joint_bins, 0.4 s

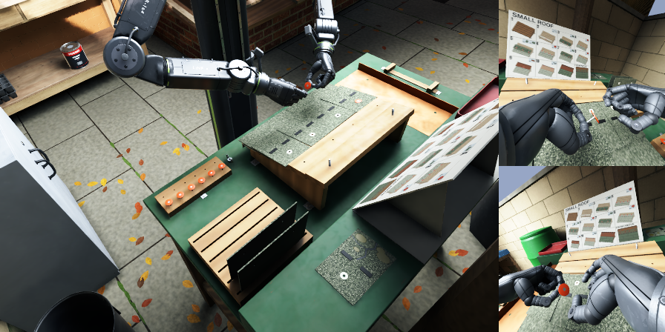R joints 15 57 -72 121 -36 -18 145, 344 -55 1007, -1 86 -52, 100 0 0, 14, tips 14 20 91, 14 58 92, 5 36 62, -9 34 55, -18 33 50. L joints -10 30 -39 117 23 -27 57, 346 -7 988, -2 -81 -59, -100 5 -2, 0, tips 16 -32 91, 16 -43 92, 5 -37 53, -8 -36 47, -19 -35 43. Torso joints 926. Base. Camera 899 -661 1625, -53 37 -76, 64 76 -8

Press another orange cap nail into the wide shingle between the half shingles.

128 128 128 128 128 128 128 44 128 128 128 128 128 128 128 128 128 128 128 128 128 128 128 124 121 129 123 126 135 130 1 128 128 128 128 128 128 128 128 128 128 128 128 128 128 128 128 128 128 128
